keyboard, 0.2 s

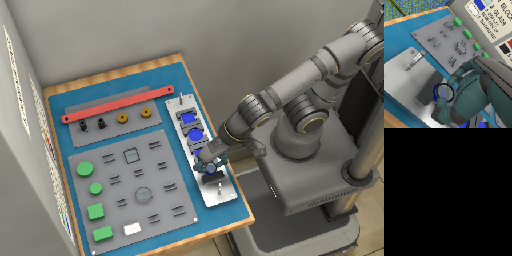R 45 1125 622, 0 100 0, -94 0 -33, 15, tips 14 20 91, 14 58 92, 6 38 54. Base. Camera 1980, 0 83 55, 100 0 0

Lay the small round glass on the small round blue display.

> a1 f2 s1 x15
